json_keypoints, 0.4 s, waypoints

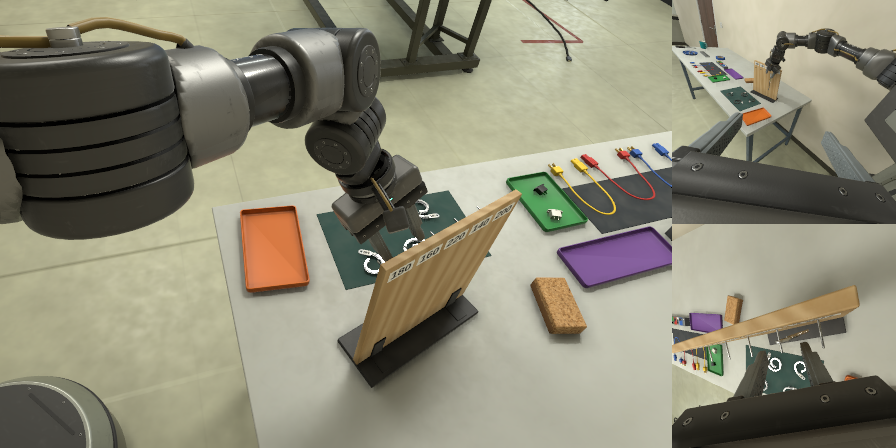R 610 -673 240, 22 -42 -88, -85 35 -39, 45. L 485 107 477, 1 -95 -31, -100 0 -1, 110. Camera 213 -764 722, 58 29 -76, 54 -84 9
{"right": {"points": [583.3, -622.6, 345.0, 638.1, -684.5, 252.2, 582.5, -661.8, 227.1]}, "left": {"points": [484.5, 221.5, 513.8, 420.2, 107.0, 476.4, 550.2, 107.5, 477.5]}}

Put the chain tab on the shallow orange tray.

{"right": {"points": [579.2, -638.1, 340.0, 634.1, -700.4, 247.5, 578.6, -677.6, 222.1]}, "left": {"points": [484.5, 221.6, 513.8, 420.2, 107.2, 476.4, 550.2, 107.7, 477.4]}}
